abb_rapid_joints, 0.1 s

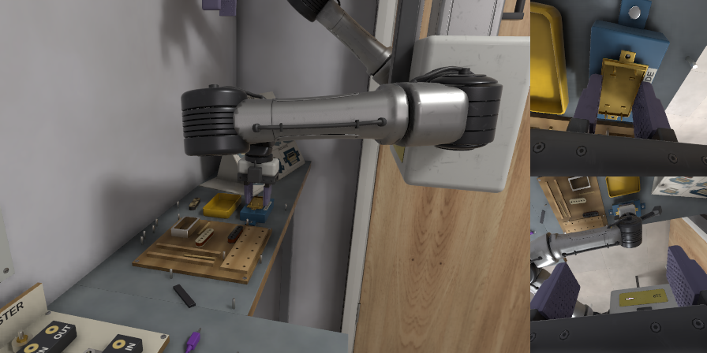R joints 129 4 -94 61 -54 107 -118, 500 30 487, 0 0 -100, 0 -100 0, 94. L joints 87 20 -103 113 82 -78 4, 410 13 42, 0 0 -100, -100 1 0, 35. Torso joints 304. Base. Camera 211 849 381, 20 -93 -31, -97 -22 3
T_ROB_R: MoveAbsJ [129.0,3.7,-93.6,61.3,-54.5,107.1,-118.2], vmax, fine, tool0;
T_ROB_R: g_MoveTo 94.0;
T_ROB_L: MoveAbsJ [87.0,19.7,-103.0,112.8,81.6,-78.2,3.9], vmax, fine, tool0;
T_ROB_L: g_MoveTo 35.1;
Set_torso [303.9];
Set_base [0.0,0.0,0.0];

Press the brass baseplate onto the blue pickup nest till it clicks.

T_ROB_R: MoveAbsJ [129.0,3.7,-93.6,61.2,-54.5,107.1,-118.2], vmax, fine, tool0;
T_ROB_L: MoveAbsJ [86.7,19.7,-103.2,112.7,81.3,-78.1,3.9], vmax, fine, tool0;
T_ROB_L: g_MoveTo 32.8;
